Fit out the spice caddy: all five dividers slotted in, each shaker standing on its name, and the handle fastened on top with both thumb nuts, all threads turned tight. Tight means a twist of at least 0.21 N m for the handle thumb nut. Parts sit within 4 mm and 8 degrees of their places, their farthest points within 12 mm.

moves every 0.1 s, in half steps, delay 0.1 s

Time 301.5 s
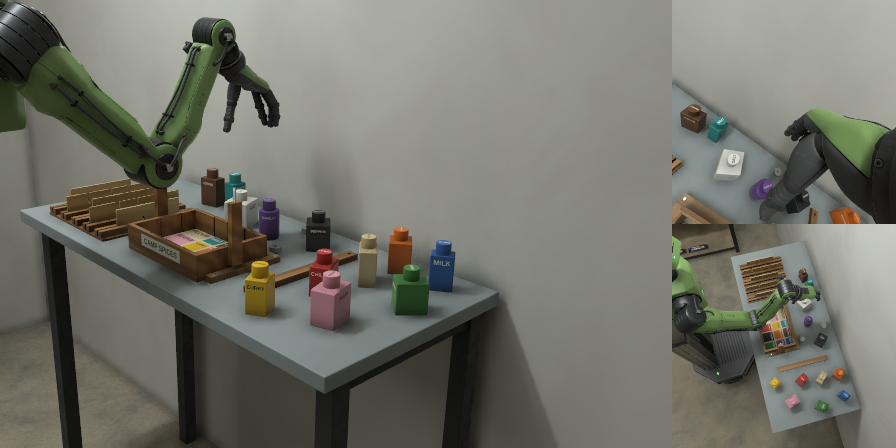C518 R455572644499600501566500575096t515488623i521606624m504606625r487607622e414582593

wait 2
Ri501500500r500489501
Ri502500500m501500500r500458494
Rm502500500r502436467
Rm502500500r503447447
Ri501500500r502475456
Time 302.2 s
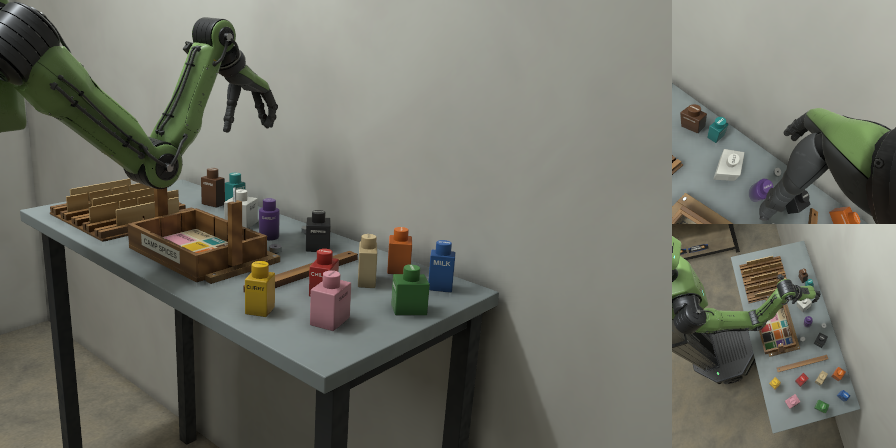C518 R455572644499600501566500575096t515488623i523605624m505606625r488565615e414582593

Rr501496477
Rr500499493
Rt500501500m500499500r500500495
R503492502502500497500
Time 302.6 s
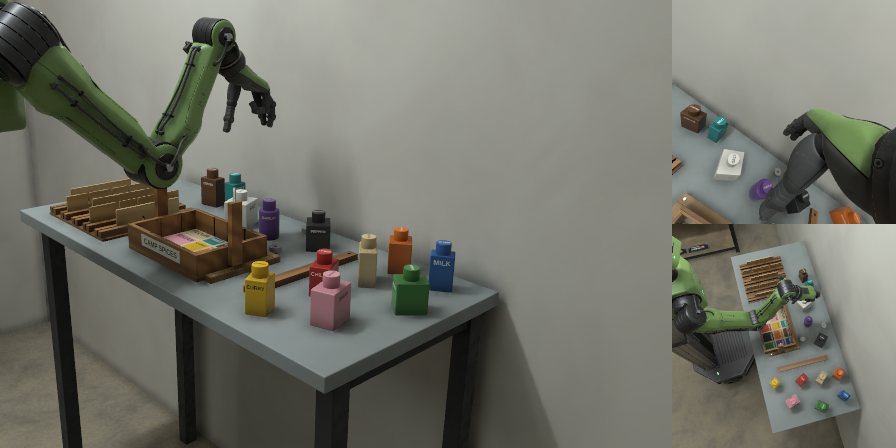C518 R455572644499600501566500575096t515488623i524605624m506606625r490540570e414582593

R508482507506500494500i500498501
R509486496509500489500t500508501i500492501m500495500
R509504477510502483500t500509501i500492501m500494500
R505530452508502479500t500515501i500488500m500488500
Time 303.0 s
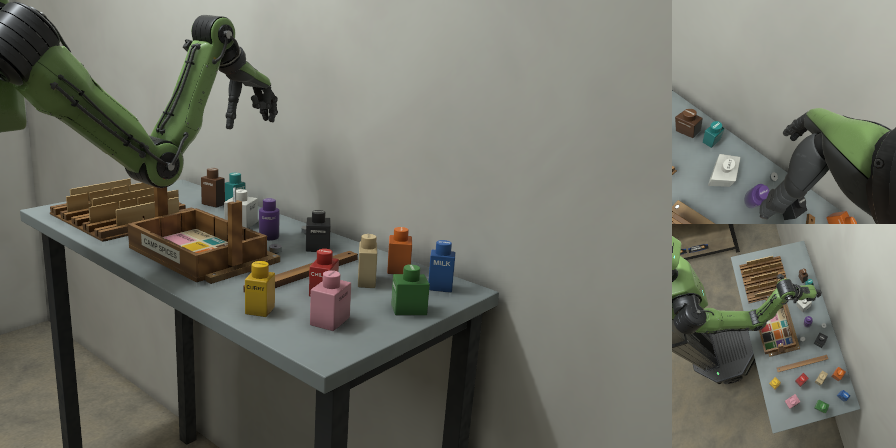C518 R456569645503600504566495575096t515490623i524603625m506605625r490540567e415582592

R498550432503502479500t500507500i500489500m500488500
R492564419499504481500t500512500i500489500m500488500
R488568417497504482500i500490500m500488500
R486570420495502485500t500514500i500489500m500488500
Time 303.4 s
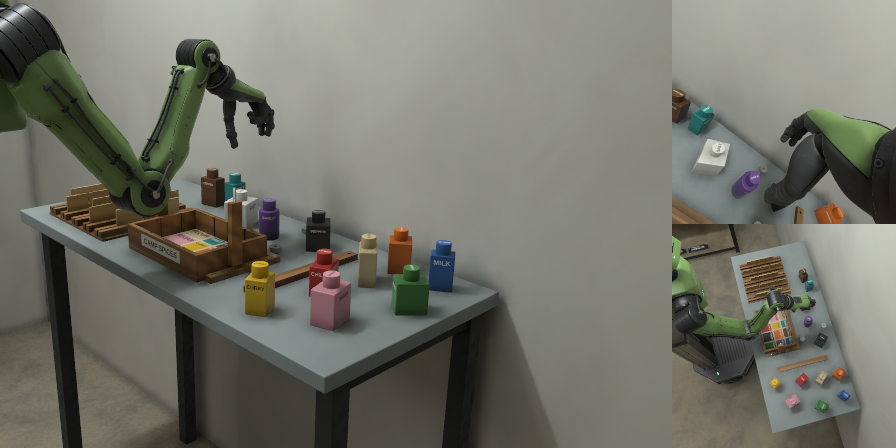C518 R457578633518598507565483574071t515504624i524588626m506591625r490540567e410594577

R486570420492502486500t500506500i500495500m500488500
R485568419492502486500t500511500i500490500m500488500
R485566419491500488500t500510500i500494500m500494500
R483560425492500490500t500510500i500488500m500495500
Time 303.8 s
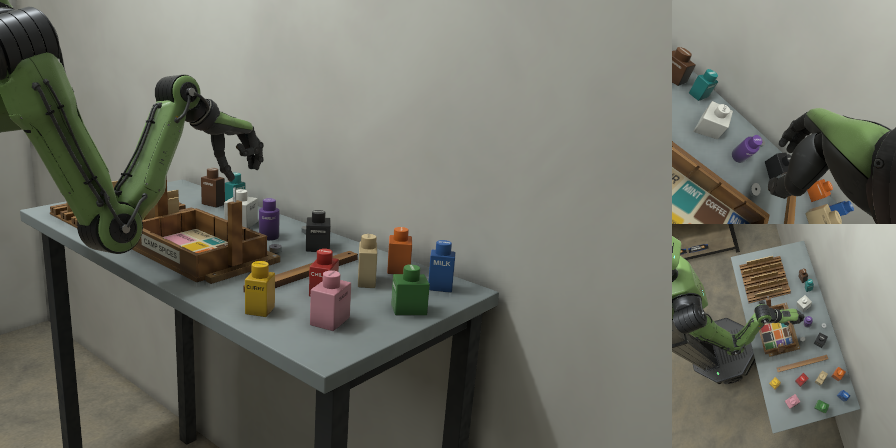C518 R455592616528596503564479574047t515515624i524578626m506576625r490540567e402604552

R487552435492500493500t500508500i500494500m500495500
R488542449494498494500t500503500i500494500
R492532463495498497500t500503500i500496500m500495500
R495518476497498498500t500501500i500498500m500499500
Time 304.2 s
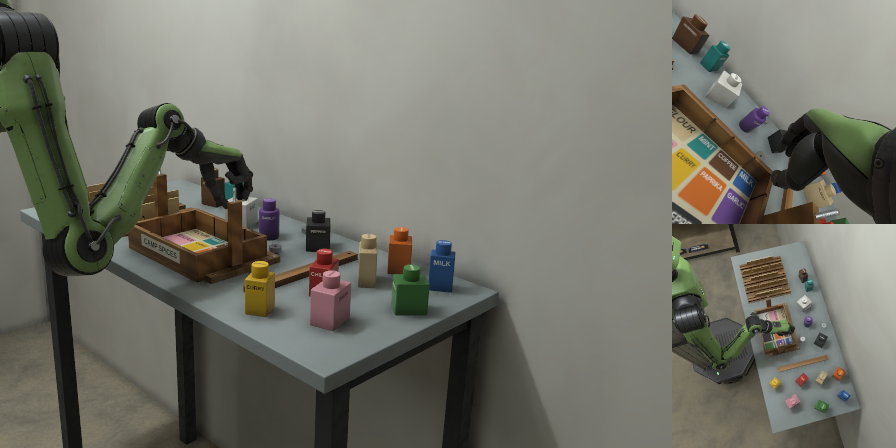C518 R452603602534594498563479575028t515526624i524568626m506569625r490540567e397604529

Rt501511497i499493498m500495498r500501498
Rt500502500i500499500m500497500r500500499
Rt501508498i500495499m500495499r500500499
Rt499496501i501502501m500501501
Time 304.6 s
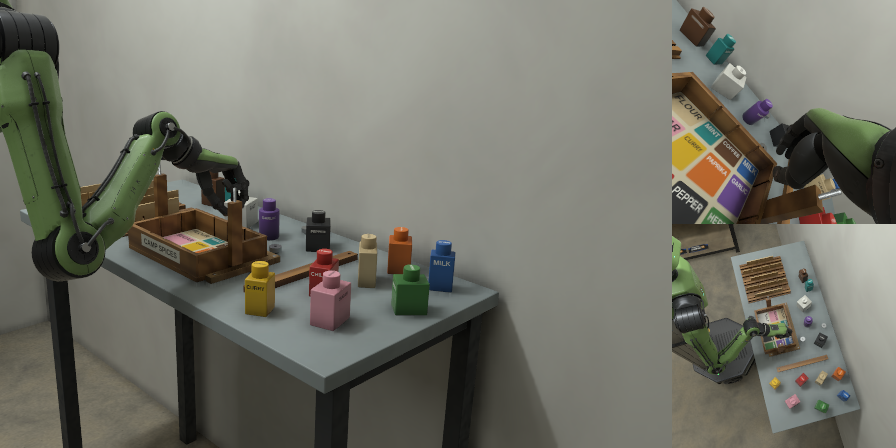C518 R451605599535594497562479576016t516532623i523562625m506565624r490540565e396603524

R500496500m500501501r500500501
R500488500t499496501e499488502
R500474500e500472500
R500460500e500458500
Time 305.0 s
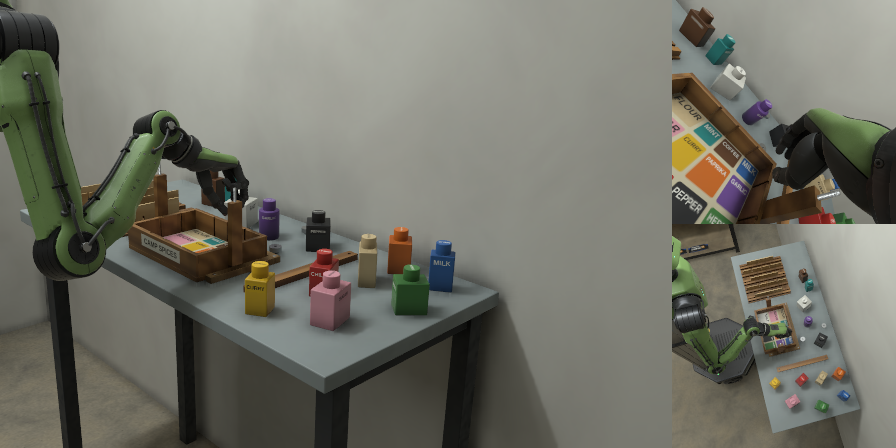C518 R451605599535594497562479576021t515529624i524564626m506565626r490540566e396603524

R500448500e502456504
R500442500e506454506
R500446500e504454505
R500452500e502454501
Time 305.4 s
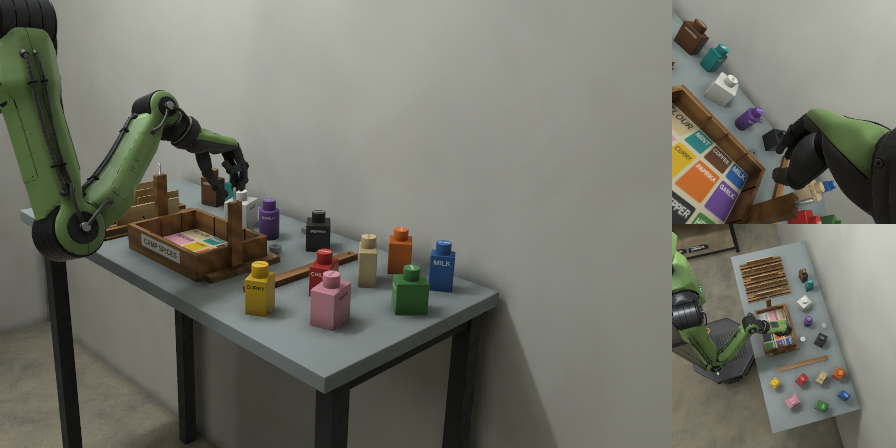C518 R451594599535593497562479576021t515529624i524564626m506565626r490540566e396594525

R500452500e502454501
R501454498e501454498
R501452498e503454499
R501456498e501454498
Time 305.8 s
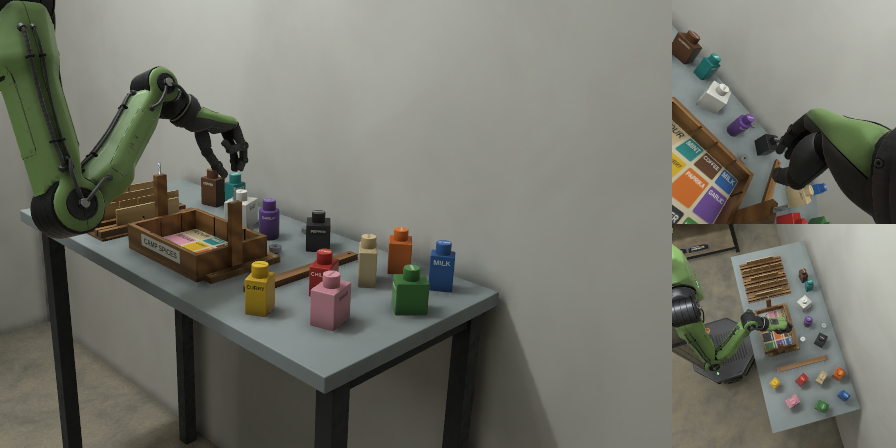C518 R451584599535593497562479576021t515529624i524564626m506565626r490540566e396584525

R502456501e500454500
R500454500e500454500
R500454500e500454500
R500456500e499454497
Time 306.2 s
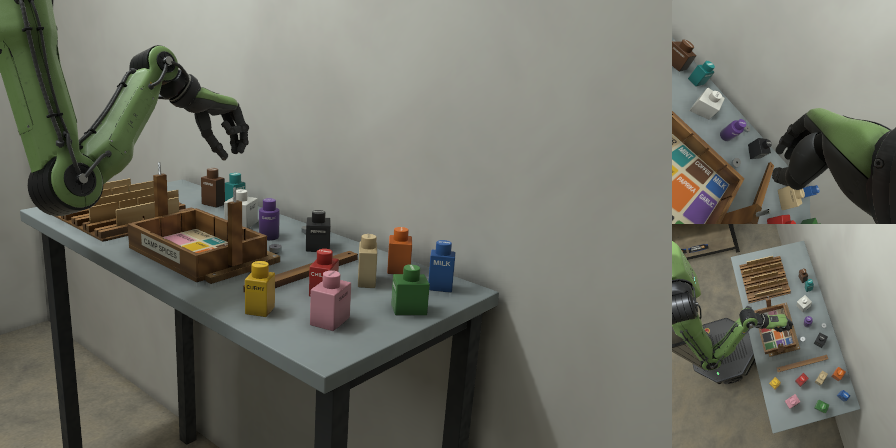C518 R451575599535594496562479576021t515529624i524564626m506565626r490540566e396574525

R500468500e495456493
R500480500e496472495
hold
hold
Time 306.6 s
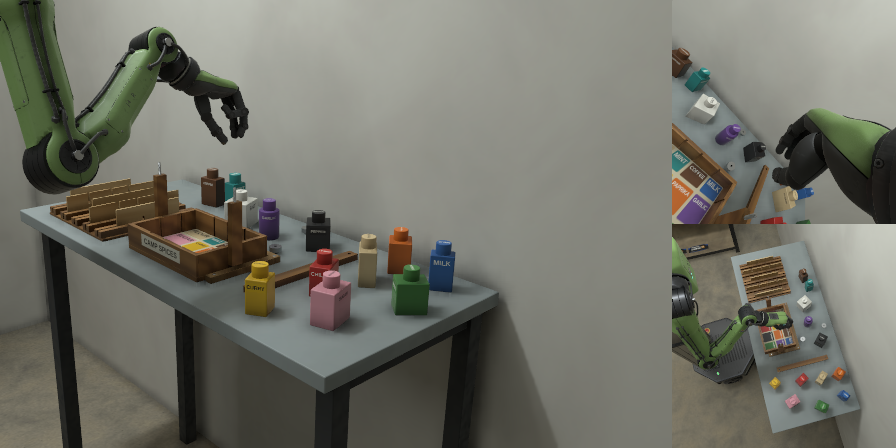C518 R451568599535594497562479576021t515529624i524564626m506565626r490540566e396566524

hold
hold
hold
B500500502
B500500507
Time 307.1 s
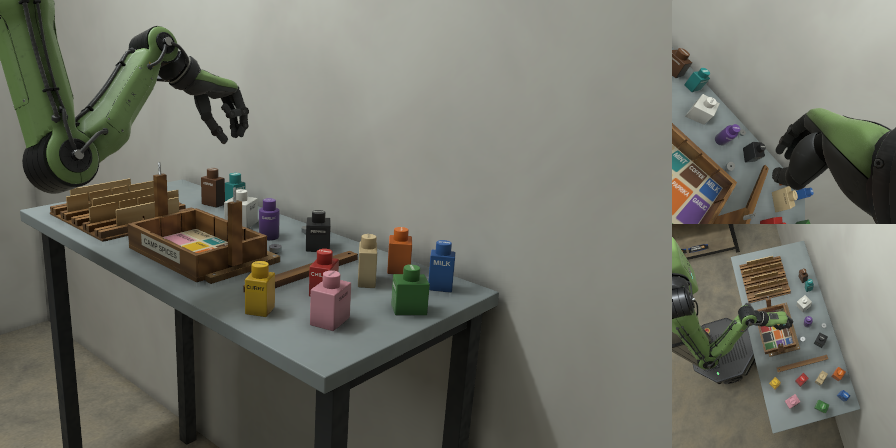C518 R451568599535594497562479576021t515529624i524564626m506565626r490540566e396566524

R500500500 B500500516
B500500525
B500500535
R499500502 B500500543
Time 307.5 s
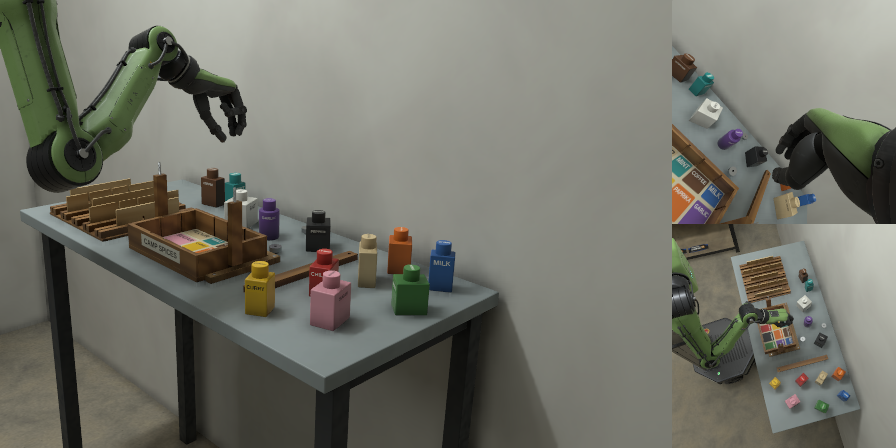C518 R450568603535594498559479578021t515529624i524564626m506565626r490540566e397566527

B500500551
B500500558
R499498502 B500500564
B500500570
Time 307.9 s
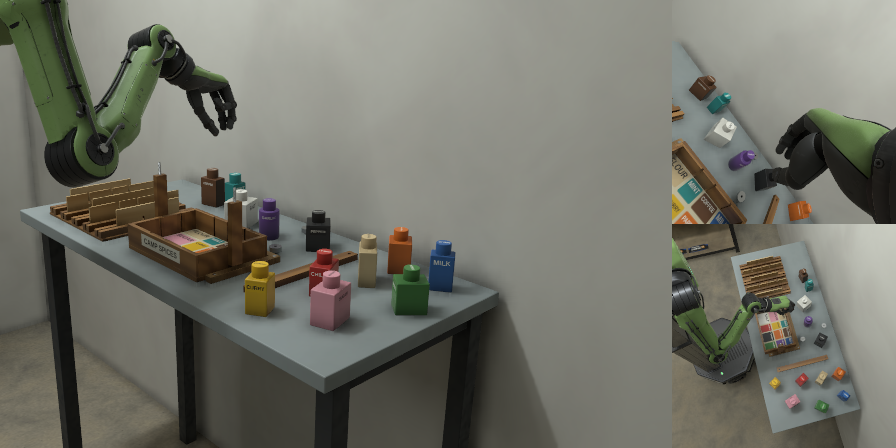C518 R443568620535594503548479585021t515529624i524564626m506565626r490540566e401566536

B500500575
R499500502 B500500580
B500500584
B500500586
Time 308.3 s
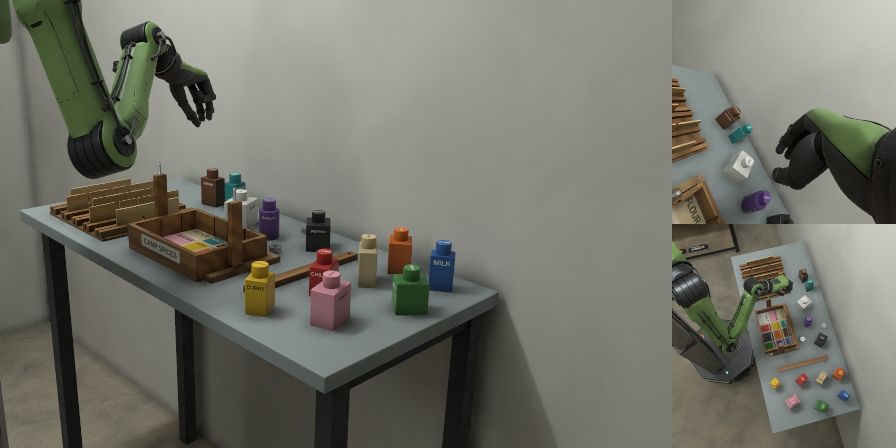C518 R428568642534594510529479594021t515529624i524564626m506565626r490540566e404566552

B500500587
B500500588
B500500587
B500500586
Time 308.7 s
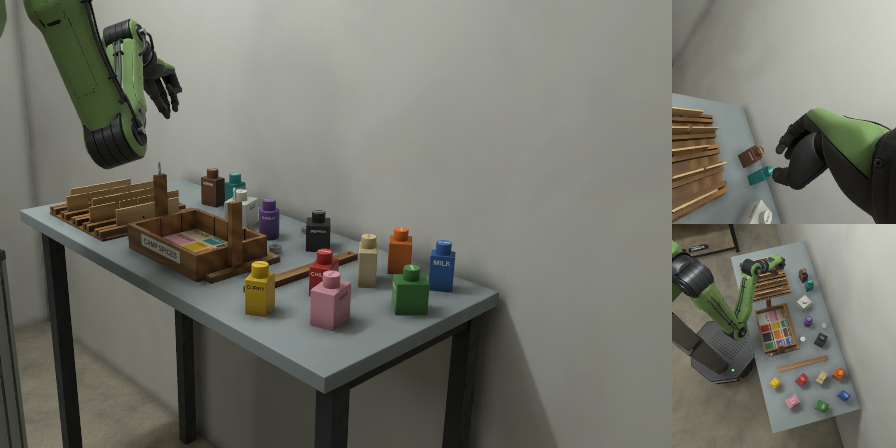C518 R405568663530594518505480598021t515529624i524564626m506565626r490540566e404566570

B500500583
B500500580
B500500575
B500500570
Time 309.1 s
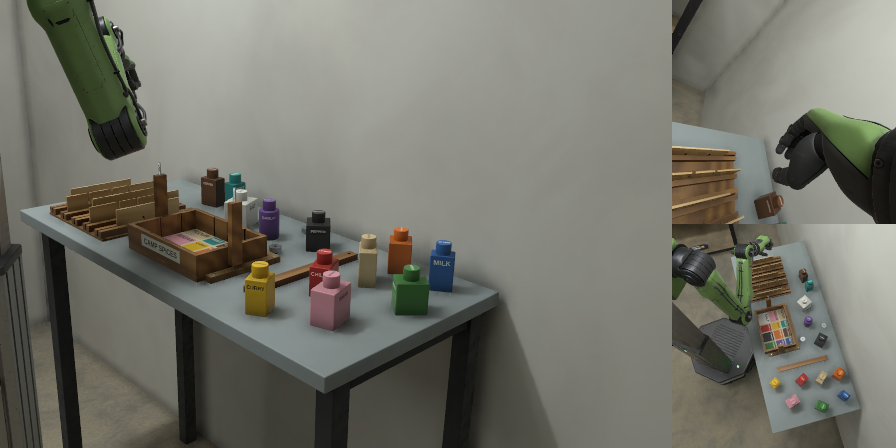C518 R378568678525594525481480596021t515529624i524564626m506565626r490540566e400566587

B500500564
B500500557
B500500550
B500500542
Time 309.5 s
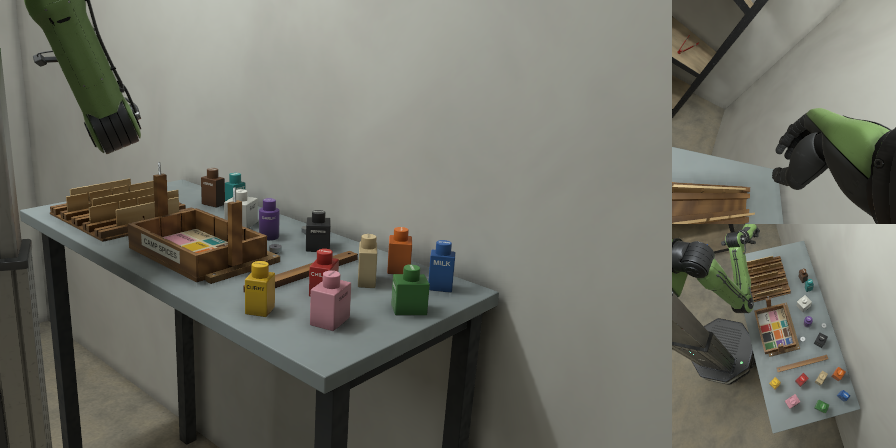C518 R355568685520594529464480591021t515529624i524564626m506565626r490540566e394566600

B500500533
R501500498 B500500524
R503500499 B500500515
B500500507
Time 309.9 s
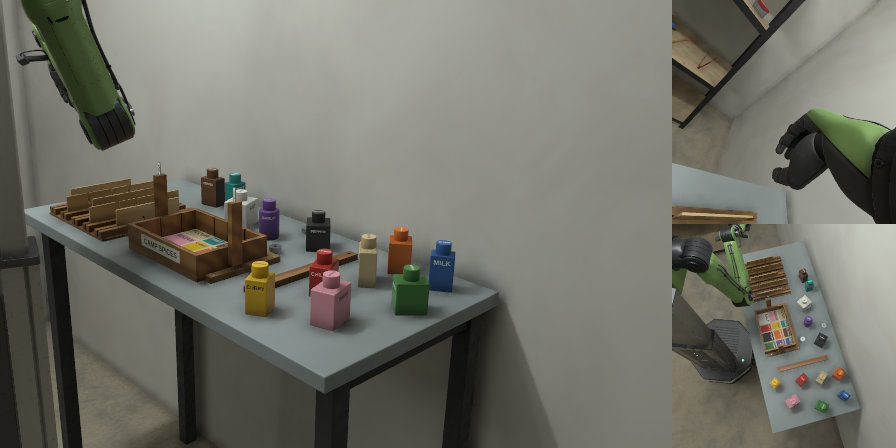C518 R343568687517594531455480587021t515529624i524564626m506565626r490540566e390566606

hold
hold
R508510493501500498500
R521520484500498496500
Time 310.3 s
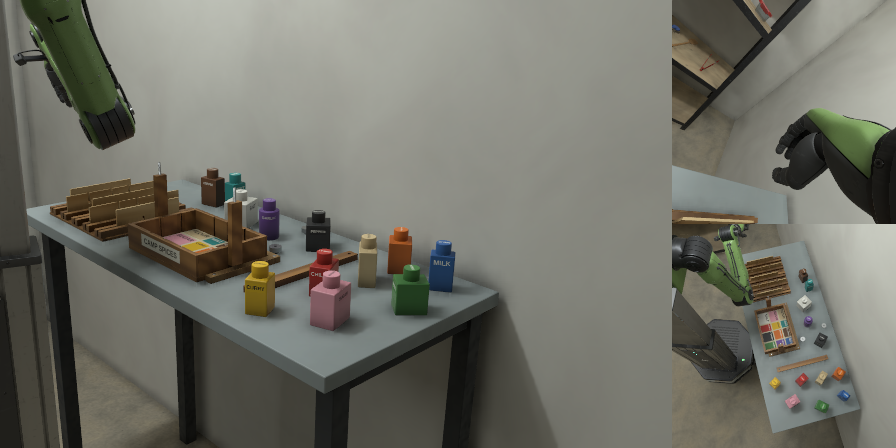C518 R341568687516594531454479586021t515529624i524564626m506565626r490540566e389566607

R537534476500496493500
R550544466498496492500
R563556460497494489500
R570562455494490487500
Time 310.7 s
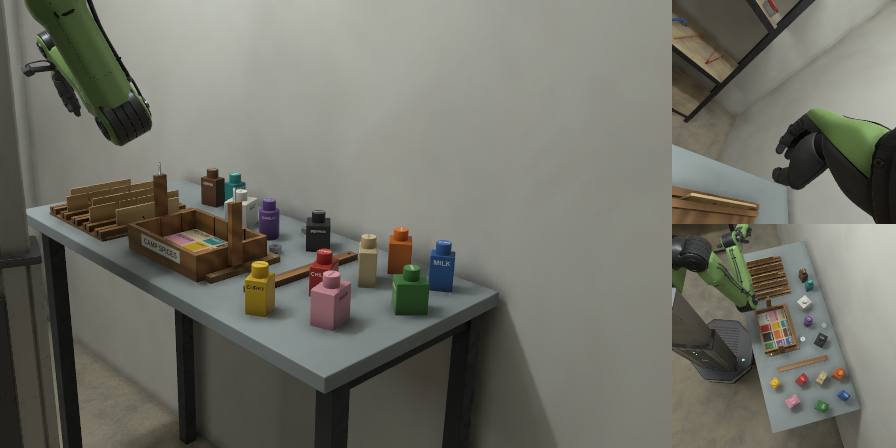C518 R348574682520593531451482585021t515529624i524564626m506565626r490540566e401561601

R574568453491488488500
R574568453488486488500
R576568454485484489500
R576566454483482490500
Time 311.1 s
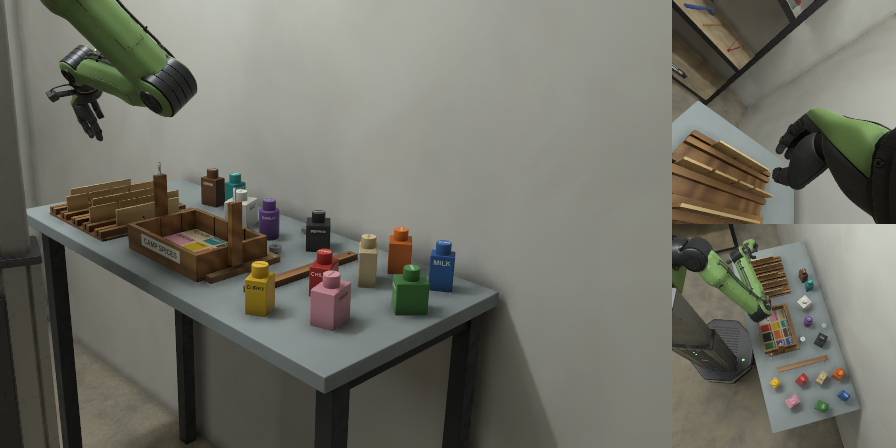C518 R364588673526593528443491582021t515529624i524564626m506565626r490540566e425543596

R576568457482482492500
R574568460481482493500
R564566466486486496500
R550562474491488499500
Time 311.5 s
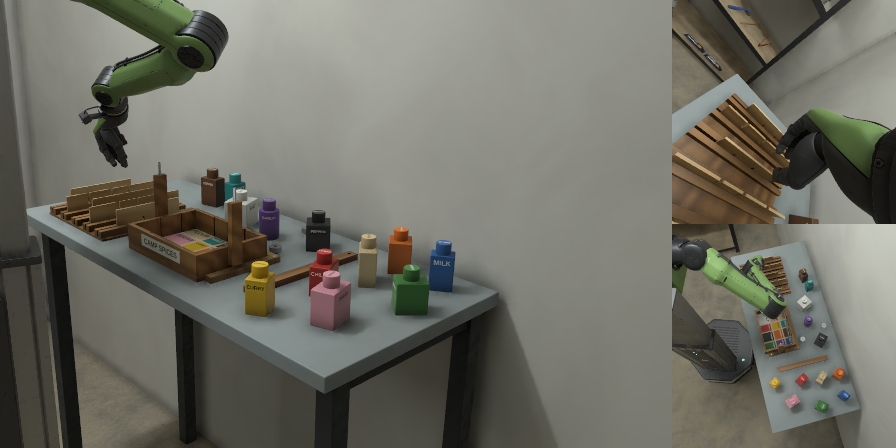C518 R379602664528594520433504574021t515529624i524564626m506565626r490540566e438522601

R531550483499492502500
R512536491502496504500
R501518498
R500506500
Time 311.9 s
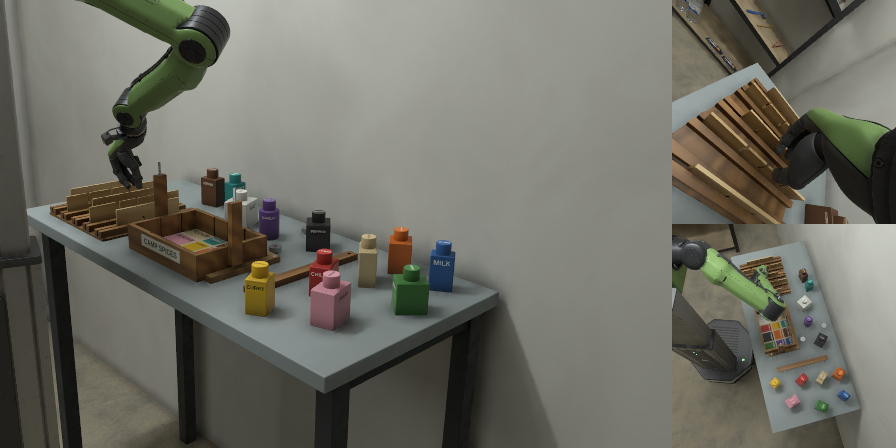C518 R386612660526595519428506570021t515529624i524564626m506565626r490540566e438523596

hold
hold
hold
hold
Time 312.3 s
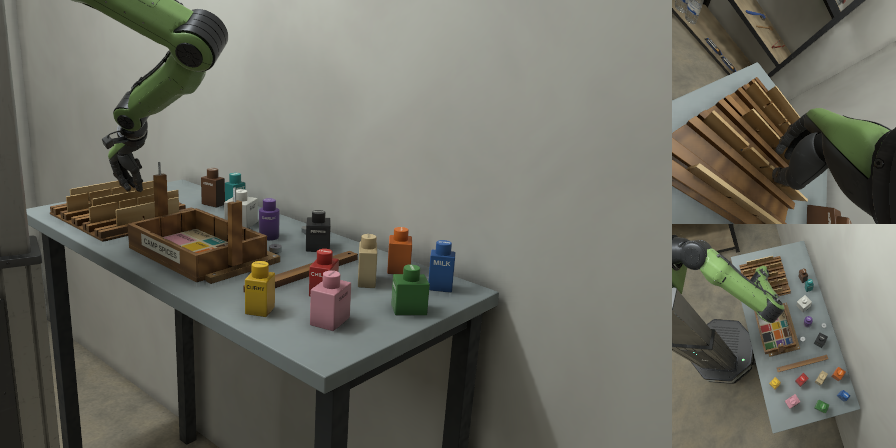C518 R387613660526595520428505570021t515529624i524564626m506565626r490540566e438524595

hold
R502514501503500499500
R503528502504502500500
R502536501506502501500
R500536500505500503500
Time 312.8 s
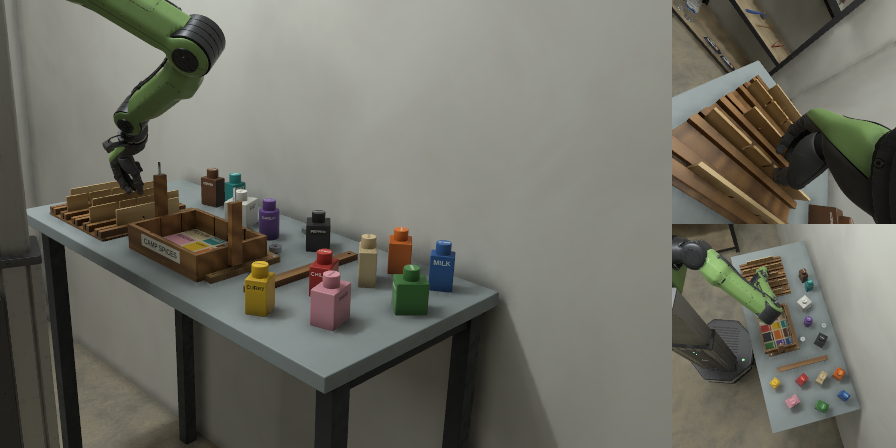C518 R387616660526594521429504570021t515529624i524564626m506565626r490540566e436527592

R500532500506500501500
R499526502
R499514502
hold
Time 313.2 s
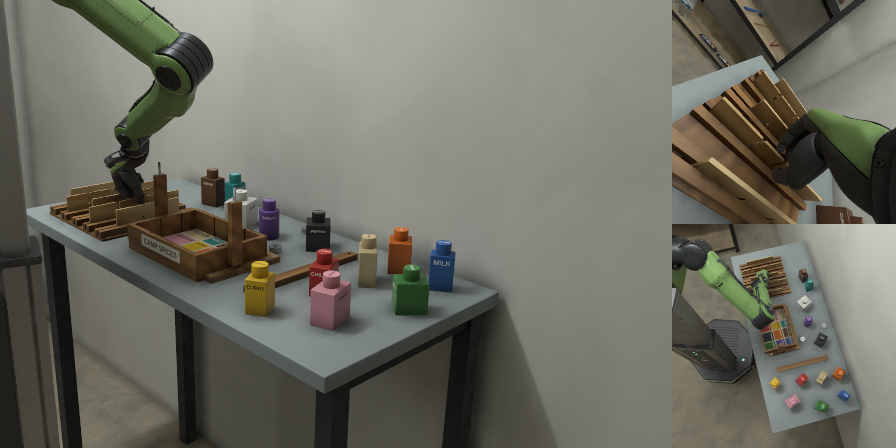C518 R387623660525594524429501570021t515529624i524564626m506565626r490540566e431534586

hold
Rt500504501i500495500m500495500
Rt500505501i500494500m500494500
Rt500505500i500494500m500494500
Rt500507499i500494499m500494499
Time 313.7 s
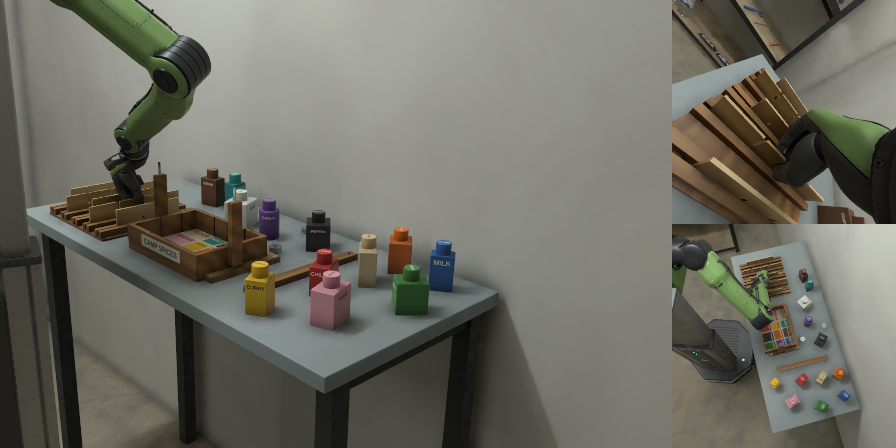C518 R387623661525594524429501570015t515531625i524561626m506562626r490540566e430535586

Rt500506499i500494499m500494499
Rt500505500i500494500m500494500
Rt500504500m500495500
Rt500500499i499500500m501500500
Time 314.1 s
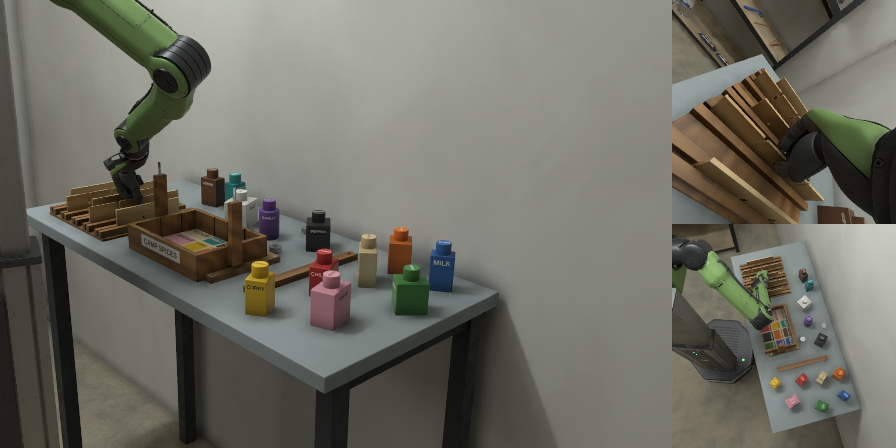C518 R387623661525594524429501570002t515537624i524554625m506555625r490540566e430535586

Rt501507497i499498498m500498498r500500499
Rt502513495i498495497m500496497r500500497
Rt502516494i498493497m499494496
Rt501514495m499494497r500500497
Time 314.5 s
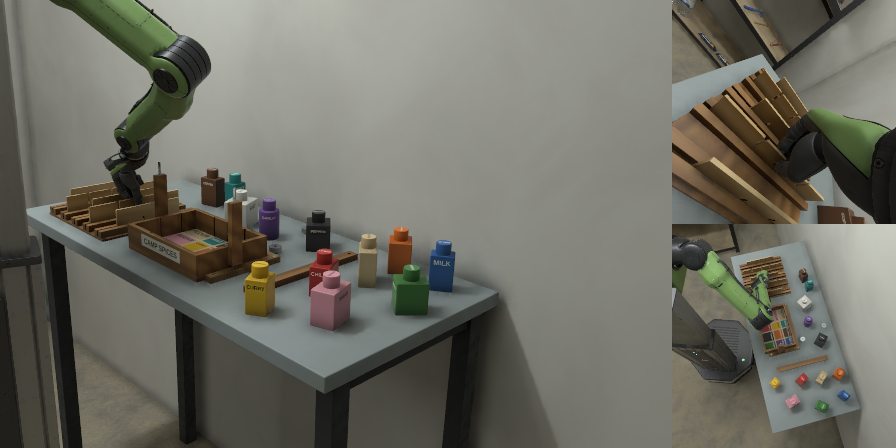C518 R387623661525594524429501570000t515539624i524554625m506554625r490540565e431535586

Rr500500497
hold
Rr500500497
R498498499r500501497
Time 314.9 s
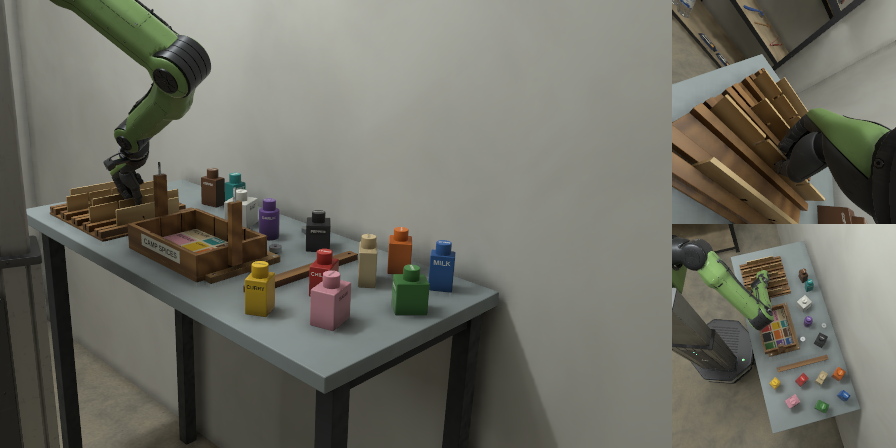C518 R387623661525594524429501570000t515540623i523553625m506554625r490540561e430535586

R498486499497500501500
R500472500m500493497r500501497
R501462503494498499500
R499458502494498499500
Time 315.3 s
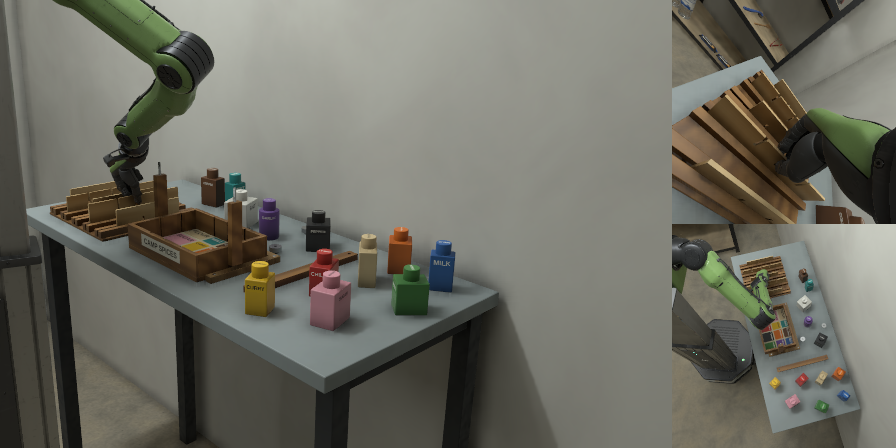C518 R387620660525594523429501571000t515539623i523554625m506554625r490541558e433532588

R500460500492500498500r500501499
R500468500495500497500
R498480499497500498500
R498492499
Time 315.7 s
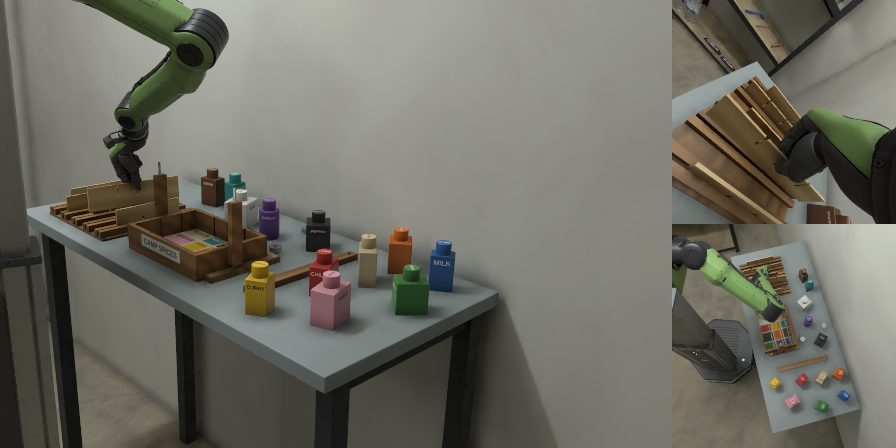C518 R387613661526595519429505570000t515539623i523553625m506554625r490542556e438523597

hold
hold
R500490500498500499500
R499480502497502498500
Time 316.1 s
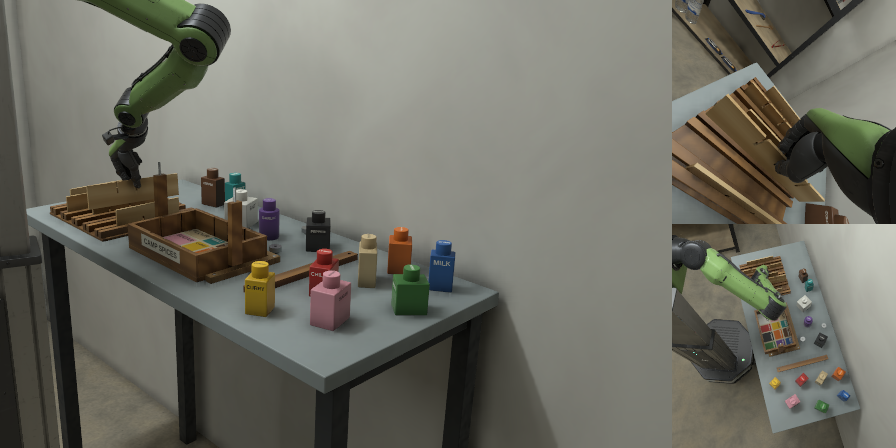C518 R387612660526595519429506570000t515539623i523553625m506554625r490542556e439521598

R501470510495508497500
R503466518496516495500
R507468527499526497500
R513474533503534499500
